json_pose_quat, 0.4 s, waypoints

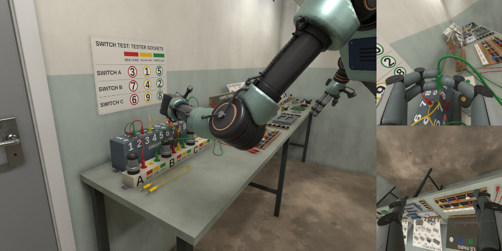R 428 -292 223, 42 -15 -89, -6 98 -19, 126, tips 0 -75 146, 12 74 147, -12 74 147. L 652 311 247, 79 -60 -14, -57 -61 -55, 3, tips 0 11 129, 12 -10 131, -12 -10 130. Base. Camera -226 696 420, 88 -39 -28, -40 -91 1
{"right": {"position": [0.428, -0.292, 0.223], "rotation": [0.212, -0.048, 0.972, -0.089], "gripper": 0.126, "thumb": [0.000, -0.075, 0.146], "index": [0.012, 0.074, 0.147], "middle": [-0.012, 0.074, 0.147]}, "left": {"position": [0.652, 0.311, 0.247], "rotation": [0.020, 0.615, -0.439, 0.655], "gripper": 0.003, "thumb": [0.000, 0.011, 0.129], "index": [0.012, -0.010, 0.131], "middle": [-0.012, -0.010, 0.130]}, "base": [0.000, 0.000, 0.000]}

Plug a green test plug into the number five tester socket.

{"right": {"position": [0.428, -0.293, 0.223], "rotation": [0.213, -0.048, 0.972, -0.089]}, "left": {"position": [0.655, 0.351, 0.260], "rotation": [-0.061, 0.663, -0.209, 0.717], "gripper": 0.000, "thumb": [0.000, -0.003, 0.119], "index": [0.012, 0.003, 0.123], "middle": [-0.012, 0.003, 0.123]}}
